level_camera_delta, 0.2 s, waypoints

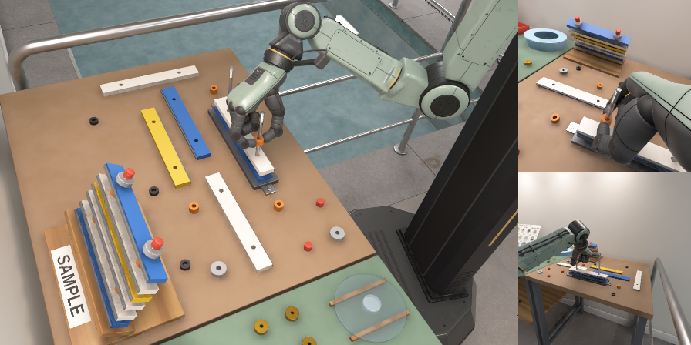R 64 733 716, 17 92 -34, -90 0 -44, 5, tips 23 38 128, 24 71 131, 8 53 82, -13 49 72. Base. Camera 812, 7 75 66, 100 -9 0

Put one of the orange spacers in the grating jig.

R501528500500500501495t501503499i501496498m500500497r500501498
